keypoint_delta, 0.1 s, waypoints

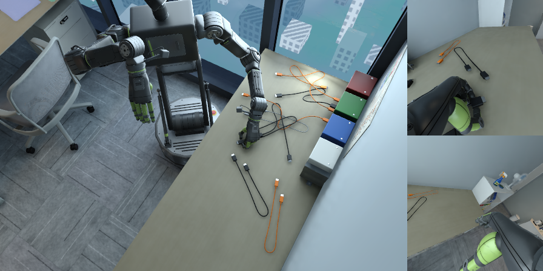R -273 1001 624, 0 100 0, 10 0 -99, 96, tips 15 -12 123, 21 106 124, 4 106 125, -13 107 122, -28 104 102. L 68 1527 710, -48 87 -9, -21 -2 98, 12, tips 17 -27 107, 17 -65 108, 6 -44 74, -10 -40 66, -22 -39 60. Base. Camera 1526, -7 89 44, 100 8 0

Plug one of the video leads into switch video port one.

R500500500500500499500500499 L500499500502501494499501505t501496500i500507500m500500500r500499500l500500500 B500500500
